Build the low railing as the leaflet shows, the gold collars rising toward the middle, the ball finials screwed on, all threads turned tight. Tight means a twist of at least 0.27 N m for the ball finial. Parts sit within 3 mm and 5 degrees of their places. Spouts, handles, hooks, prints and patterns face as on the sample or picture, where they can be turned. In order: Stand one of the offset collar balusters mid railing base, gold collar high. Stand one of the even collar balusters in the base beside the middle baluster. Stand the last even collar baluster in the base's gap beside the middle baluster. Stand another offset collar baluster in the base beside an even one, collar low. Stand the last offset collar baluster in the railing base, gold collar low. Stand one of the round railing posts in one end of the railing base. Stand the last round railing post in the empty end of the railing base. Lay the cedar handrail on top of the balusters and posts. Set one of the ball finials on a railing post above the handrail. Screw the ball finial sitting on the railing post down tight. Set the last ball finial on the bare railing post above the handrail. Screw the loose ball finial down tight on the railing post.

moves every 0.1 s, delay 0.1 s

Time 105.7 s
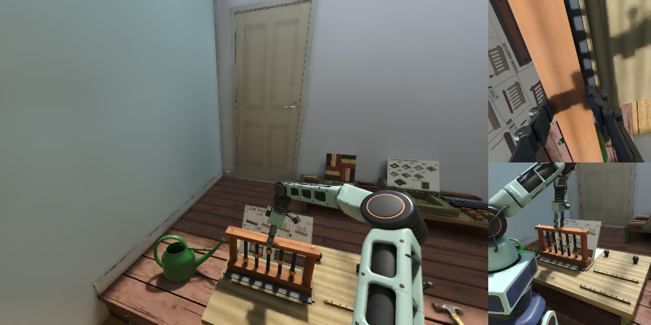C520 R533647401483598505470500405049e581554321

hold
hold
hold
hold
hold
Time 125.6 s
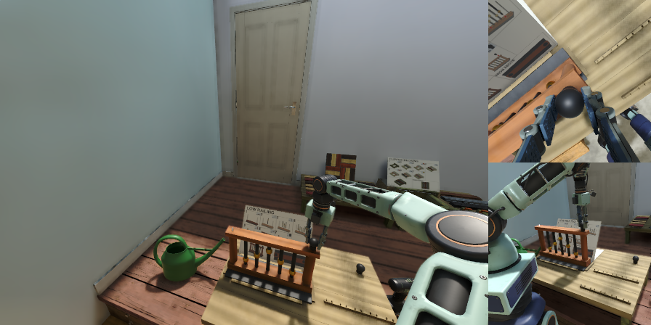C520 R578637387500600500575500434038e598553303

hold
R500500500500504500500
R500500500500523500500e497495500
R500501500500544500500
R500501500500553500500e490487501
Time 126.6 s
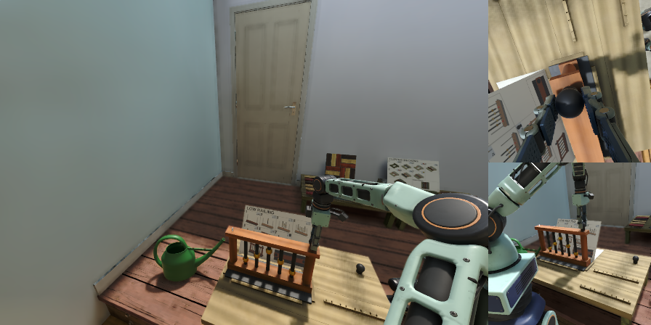C520 R578638387500600500459500409037e591544303

R500501501500555500500
R500501501500556500500e486489503
R500501501500556500500
R500501501500554500500
R500501501500556500500e486491504
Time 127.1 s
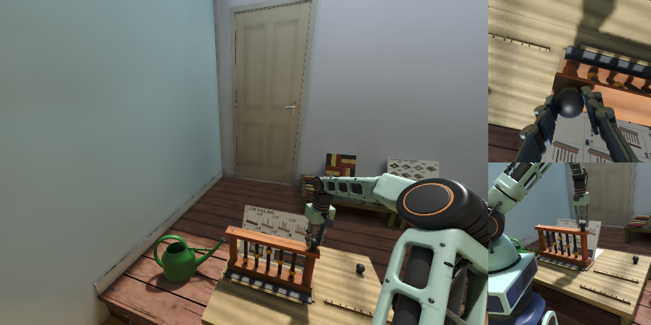C520 R578638387500600500401500489037e583538305

R500501501500556500500
R500501501500554500500
R500501501500555500500e486493504
R500501501500556500500
R500501501500555500500
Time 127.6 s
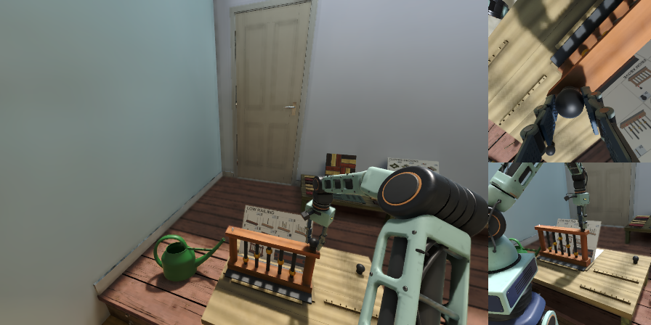C520 R578638387500600500441500581037e575533307

R501501501500556500500
R501501500500555500500e488496503
R501501500500554500500
R500501500500555500500
R500501500500556500500
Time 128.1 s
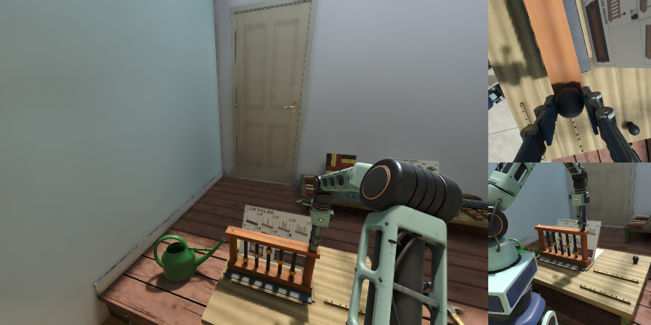C520 R578638387500600499539501592037e567530309

R500501500500552500500e489497503
R501501500500532500500
R500500500500511500500
hold
hold
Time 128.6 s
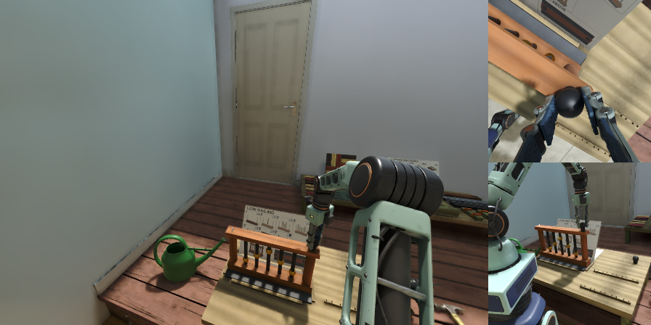C520 R578638387500600499585501553037e562529310

R500500500500500500513
hold
hold
hold
R500500500500496500500
R500500500500476500500
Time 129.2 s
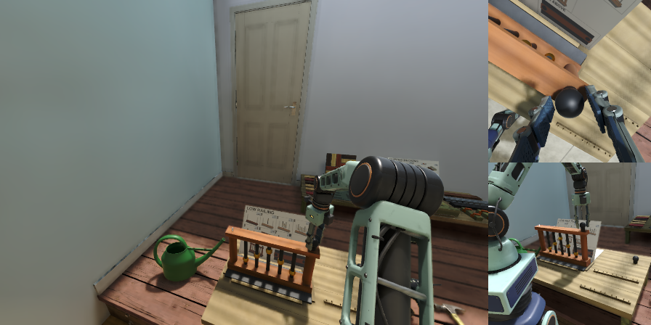C520 R578638387500600499585501553050e562529310

R500501500500456500500
R501501500500446500500
R501500500500445500500e516504495
R500499500500444500500
R500500500500444500500
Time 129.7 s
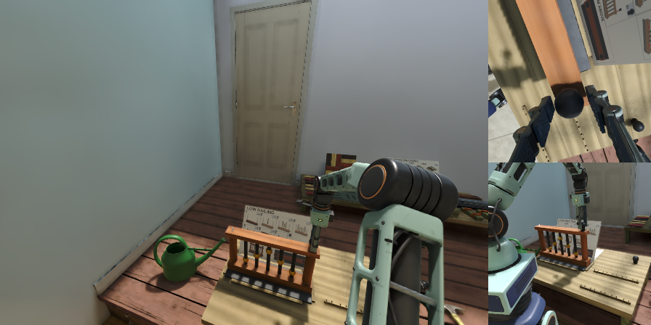C520 R578638387500600500526500597050e567530309

R500501500500446500500e516507495
R500500500500445500500
R500500500500445501500
R500500500500445500500e517508497
R500500500500445500500
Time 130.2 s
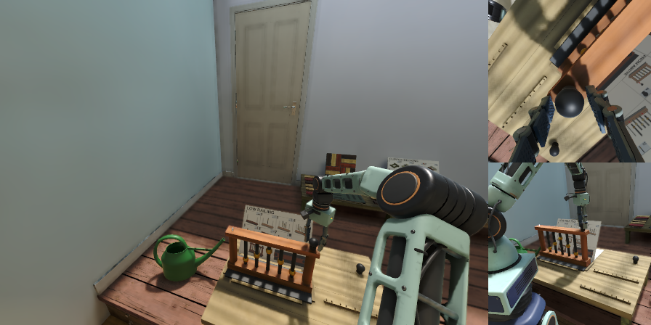C520 R578638387500600500422500563050e578534306

R500500500500445500500
R500500500500444500500
R500501500500445500500e516512497
R500500500500444500500
R500500500500445500500
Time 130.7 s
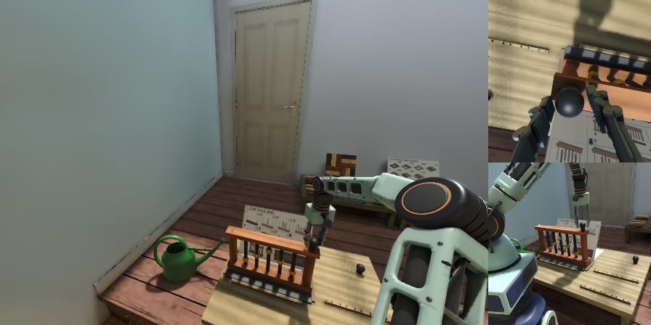C520 R578638387500600500403500474050e584538304

R500500500500445500500e515513498
R500500500500445500500
R500501500500445500500e514515499
R500501500500445500500
R500500500500445500500
